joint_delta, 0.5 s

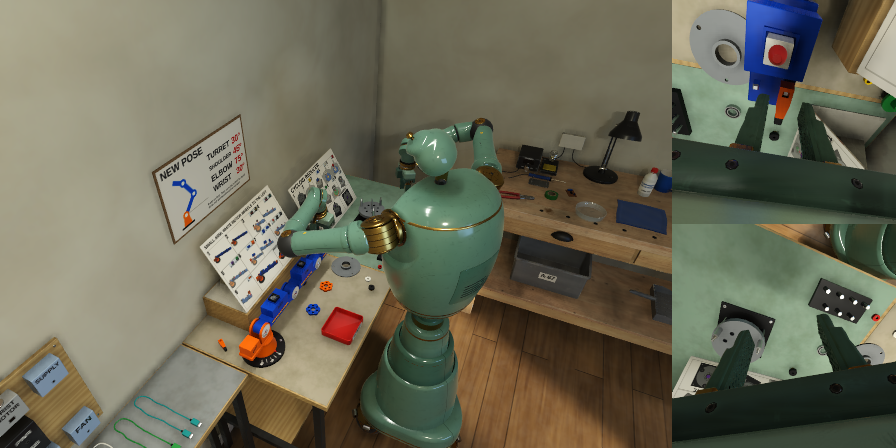R joints 112 49 -119 111 -108 84 -29, 436 -240 248, 1 1 -100, -89 45 0, 65. L joints 67 40 -75 99 -139 98 144, 479 170 167, 8 -14 -99, 89 46 0, 31. Torso joints 408. Base. Camera -744 947 1354, 65 -45 -62, -57 -82 -1

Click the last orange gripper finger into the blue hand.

R500499500501500500501500 L616614499608574587302500
